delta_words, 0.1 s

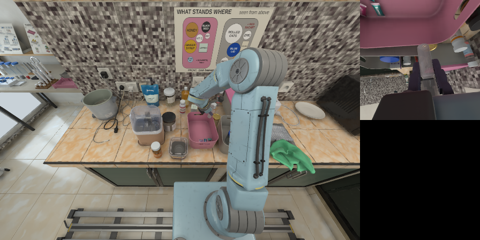R 192 532 524, 55 82 16, -29 0 96, 23. Base. Head 0 49. Camera 1557, 0 75 66, 100 0 0

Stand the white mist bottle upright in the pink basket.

R left 1 down 33 away 2 tipaway 0 close 23
